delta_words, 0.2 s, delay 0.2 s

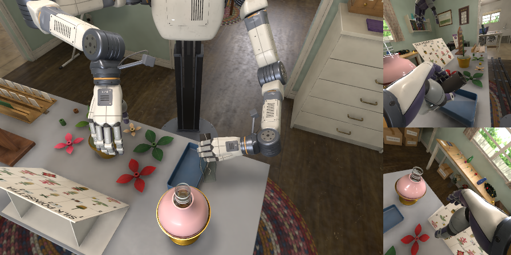R -178 469 368, 2 100 -1, 1 -1 -100, 89, tips 15 -5 124, 21 99 125, 4 98 125, -12 99 122, -28 99 105. L 64 671 475, -51 76 40, 85 39 35, 35, tips 16 -21 124, 21 -71 126, 4 -71 125, -12 -72 122, -27 -69 110. Base. Camera 829, 1 77 64, 100 -1 0

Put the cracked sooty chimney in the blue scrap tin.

R left 13 down 1 away 11 tipaway 1 cw 1 tipright 1 open 1t500500500i500500500m500500499r500500500l500500500 L left 15 down 8 away 8 tipnear 13 cw 10 tipright 6 close 15t500470490i500517496m500508498r500505499l500501500 B500500500
